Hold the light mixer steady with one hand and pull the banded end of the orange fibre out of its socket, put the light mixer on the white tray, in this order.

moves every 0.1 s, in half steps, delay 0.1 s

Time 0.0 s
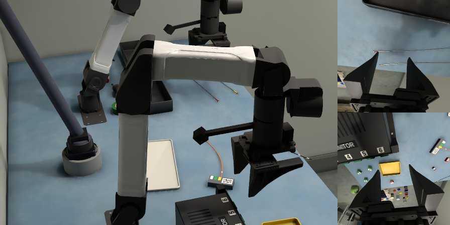C530 R530673471498600501476499597075 L512683640499600499475501597075

hold
R497502508503496497500 L503500486499504497500
R495508519506490494500 L507498464496512494495
R490514535510484491500 L509498433493520491500
R483516547511478487500 L515494405489528490496
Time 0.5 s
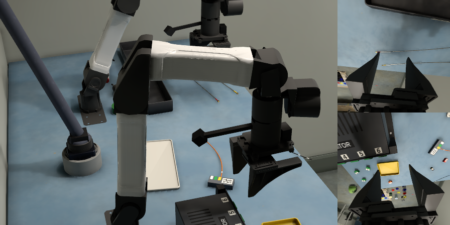C530 R530675473500600503472497596075 L513684635500600497479503598070

R480518556514474484500 L519494383486536486500
R478522560518472481500 L521496371483540483496
R478524562518470481500 L524500364481544482500
R476524560518470481500 L531504362481546482495
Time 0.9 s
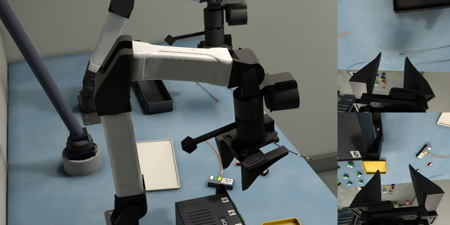C530 R527679484510599514455492589075 L517684612507599486504514599062

R479526558518468481500 L531508360481550482500
R482526555519468482500 L529514360478552484494
R485528552519468483500 L528518359476556483500
R486528550518470481500 L524520358477560481494
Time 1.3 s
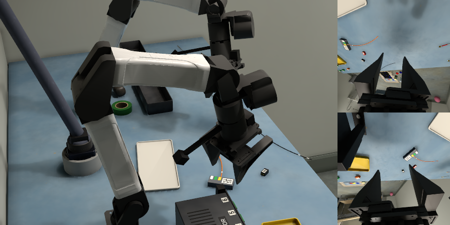C530 R523684495518594528437489577075 L522686585511595469538525589051

R487528547518470481500 L520520363476562479500
R486526544518468481500 L517520370474562478494
R490528539518468481500 L515522382474562478500
R491528537519468482500 L514524390474564478494
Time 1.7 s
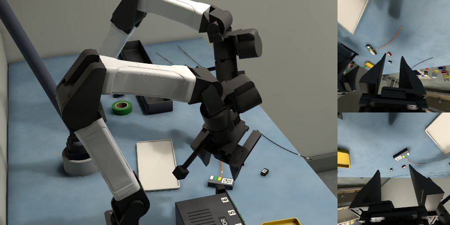C530 R521689504522588542421490561075 L524689559507586450574529561039

R492528535519470482500 L512526402476564479500
R492526535518470481500 L508528414475562480496
R495526530517470483500 L501528428474560482500
R498524523516474485500 L493528444478554486497
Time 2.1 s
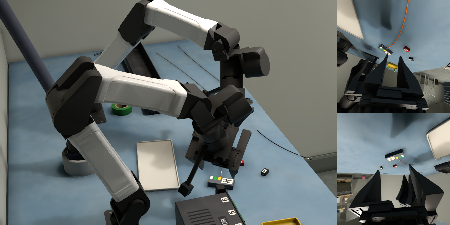C530 R520695510523579557410495543075 L526694542494577436595524520029

R498524516513478488500 L491524461483546488500
R497526509510484491500 L491520471486536491496
R499524508506490496500 L493522478489526494500
R499524508 L492528480492518497500
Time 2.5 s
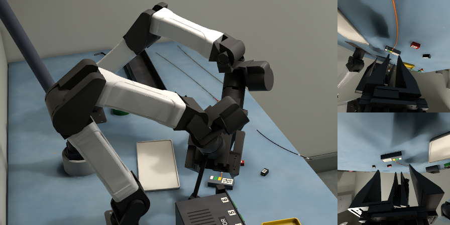C530 R520699513520573566405500530075 L525697535482570431598516490022

R500518506499498502500 L493526485
R497512503 L495518490
hold
L495512496499502502500
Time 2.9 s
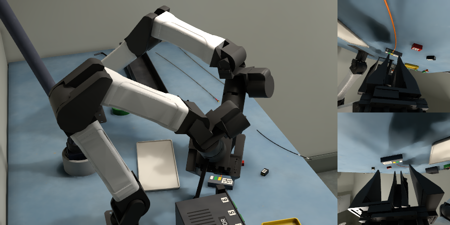C530 R521701514519573566404499529075 L524700533479569430598514485022

hold
R501512504
R502520511499500504500 L494514494499500504497
R505530517 L493518489496500505500
R508536520 L491520488496500505500
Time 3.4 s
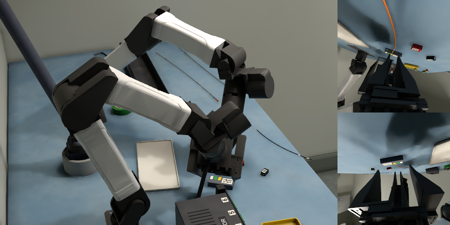C530 R521703516519573566404498529075 L524700532479568430598514485019

R506536519501500503500 L494520487496500505500
R499532515503500503500 L493522489496500505500
R495526507503500503500 L493522489496500505500
R494520504503500503479 L490522492498500506497
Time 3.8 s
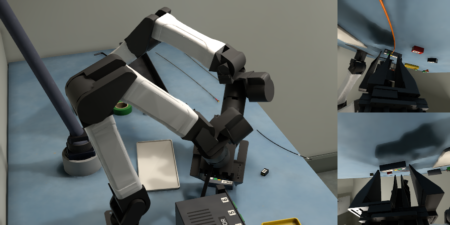C530 R523709519518572567404497529075 L524702531479566428598514485019

R497514503 L492518493498500506500
L494516494498500506500
L493514495
hold
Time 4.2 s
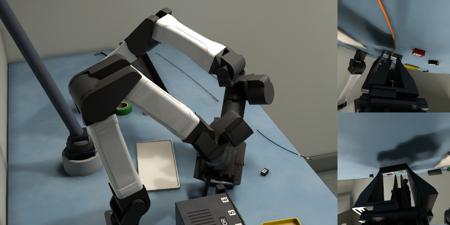C530 R523710519519571568404498529061 L524703530479565427598515485016

hold
R490508498498500506490
hold
hold
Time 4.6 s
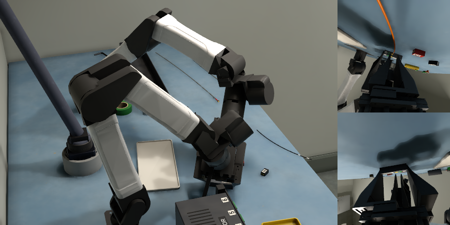C530 R523710519518571568404498528061 L524704530479565427598515485016

R491510497 L493514495
R488514491495500507500 L492522493501500504500
R482518485492502510500 L489528490503500503497
R473526480489502513500 L489532490
R465534474485502518500 L491532490503498503500
R463536472 L494530494
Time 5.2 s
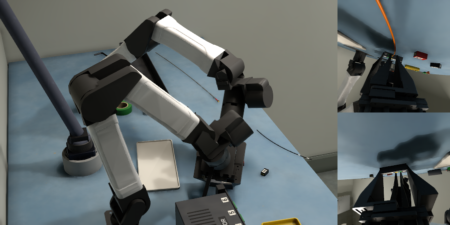C530 R523710519519571568404498529061 L523705528479565427598515485013

R463534472485504518500 L495528496
L494526498503500503500
hold
L494524498503500503487
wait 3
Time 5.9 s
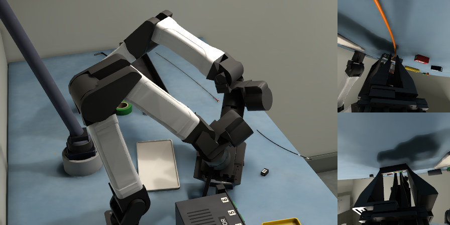C530 R523710519519571568404498529061 L523707527479565427598516486013

hold
hold
R462536469 L497524503506500502500
R458540464482504521500 L504522523510498502500
R450546456477506523500 L513520545515494501500
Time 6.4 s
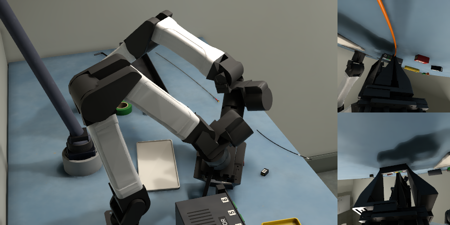C530 R524710519519571567404498529061 L523707528479565427598516486001

R444550450473506527500 L514526556520490503500
R440556442472508530500 L516532567524486504500
R435558438469508532500 L517536576528484504500
R431562432466510535500 L519542583532484505500
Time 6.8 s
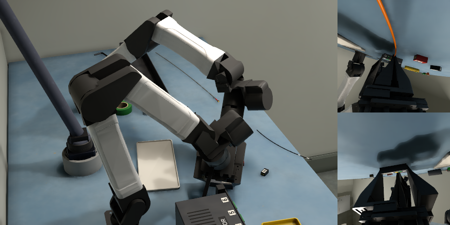C530 R523710518519572567404498529061 L524707530480566428598515487001

R424566428464510536500 L513542575530486505500
R420570422460512539500 L506542566528488504500
R418570421 L500542553
L494542545523494506500
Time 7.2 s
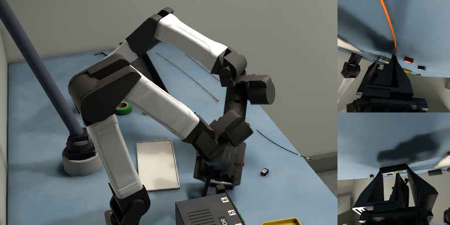C530 R523710518519573566405497530061 L528707537484571432599516494001

R419570424 L494542540
hold
hold
R459538460480506520500 L497520520509498503510
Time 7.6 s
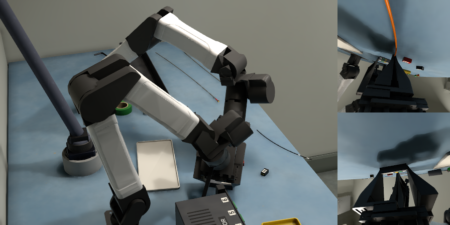C530 R523710518519573566405497530061 L528708538485572433599516495001

R493510489496502505500 L499504504502500501513
R498504493497500501500 L499504504502500501500
R498504493497502503500 L507502505
R492492493495510502500 L508484507502500494500
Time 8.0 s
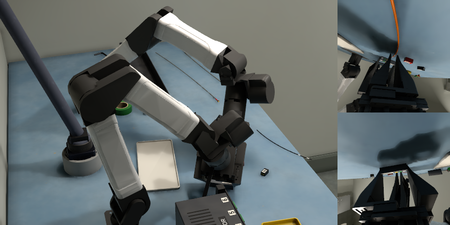C530 R524710518519571567404498529061 L527707538483571432598517494014

R487476495495518502500 L511460510500498494500
R477466500497532501500 L508436520
R461466507497544501500 L505420534498500493506
R445470516497552501500 L496418554498500493500
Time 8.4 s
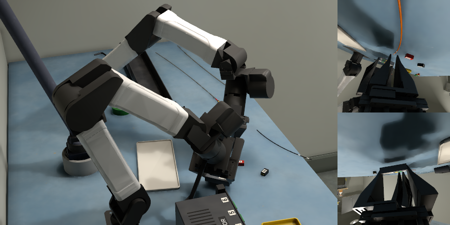C530 R521705519529573562410498544061 L526702540483572433598518495014

R432470522498558499500 L484428569499500496504
R424470528500560500500 L474446567
R418474532503558499500 L471466557498500499500
R408488537499540497500 L474480542
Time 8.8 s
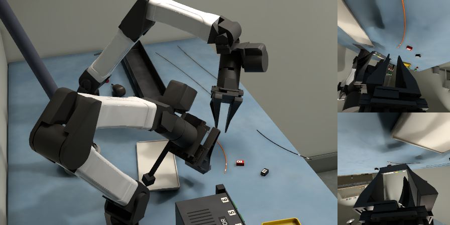C530 R507699524550573546434498575061 L524691553485573433599516495022

R402500541499520497500 L480486531
R410514542501508498500 L489488519
R425526537503504499500
R448536521
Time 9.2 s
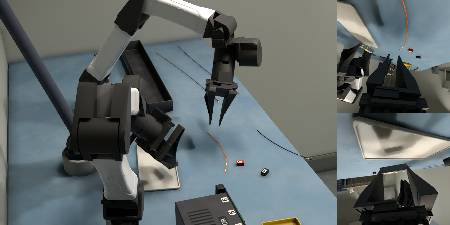C530 R489701532557573539445499583061 L521690558485573433599516495022

R468542507498500499500
R484540498
R493536491494500500500
R497528484491500501500
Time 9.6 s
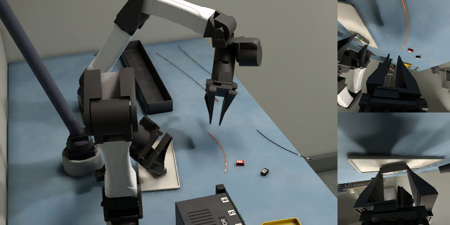C530 R483708533556573538445499583061 L521690558485573433599516495022

R495524479490498503500
R491526478490498505500
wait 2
R495514490495500502510
R496504499497500501512
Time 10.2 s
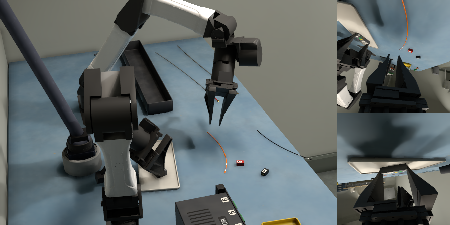C530 R484708534558572538445500583061 L521690558485573433599516495022

R496502501500500500500
R497498501
R497484501
R499462504502500501500
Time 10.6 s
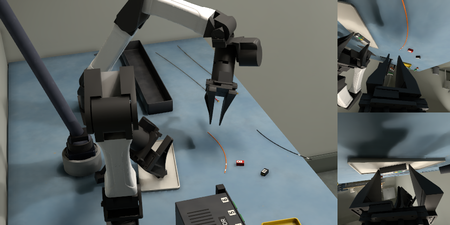C530 R483708534558572538445500583073 L521690558485573433599516495022

R500428506
R497406508
R496414505
R500436500
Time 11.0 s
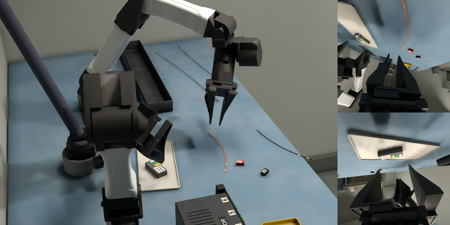C530 R483695534557572539445499583073 L521690558485573433599516495022

R501464498
hold
R499490502
hold
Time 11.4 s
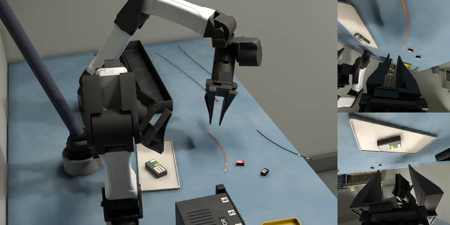C530 R483690534557573538445500584073 L521690558485573433599516495022

hold
hold
hold
hold
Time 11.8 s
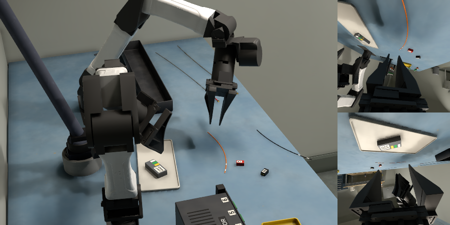C530 R483690534557573538445500584073 L521690558485573433599516495022

hold
hold
hold
hold
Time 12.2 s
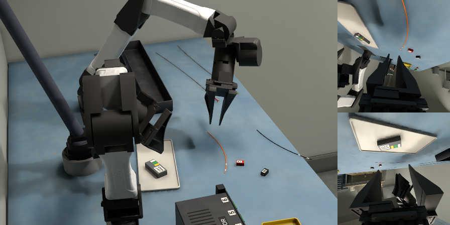C530 R483690534557573538445500584073 L521690558485573433599516495022

done
